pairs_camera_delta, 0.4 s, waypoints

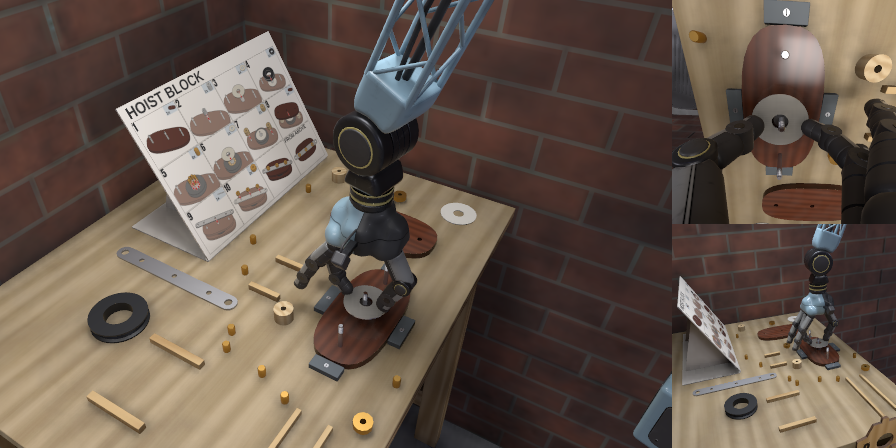R 44 104 873, -2 78 63, -86 -33 38, 43, tips 0 -35 176, 30 98 176, 0 31 178, -30 98 176. Camera 688, 2 -78 -63

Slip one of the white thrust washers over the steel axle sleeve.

position x=-1 y=+1 z=+2 grip=-15 thumb thumb_x=+0 thumb_y=+9 thumb_z=-2 index index_x=+0 index_y=+0 index_z=+0 middle middle_x=+0 middle_y=-14 middle_z=-4 ring ring_x=+0 ring_y=+0 ring_z=+0
